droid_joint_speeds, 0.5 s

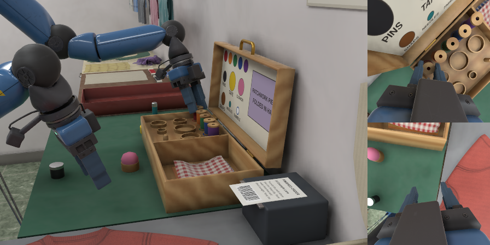R joints 29 -5 124 16 -105 -43, 413 -333 853, 32 12 -94, 34 -94 0, 60. L joints -9 38 61 17 -82 -46, 697 56 849, 24 -33 -91, -82 -58 0, 29. Torso joints 642. Base. Camera 453 -1056 1177, 17 94 -31, 98 -19 -3

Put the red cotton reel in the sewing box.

[0.00, 0.00, 0.00, 0.00, 0.00, 0.00, 0.36, 0.01, 0.00, -0.01, 0.02, 0.00, 0.00, 0.53, 0.000, 0.000, 0.000, 0.000]
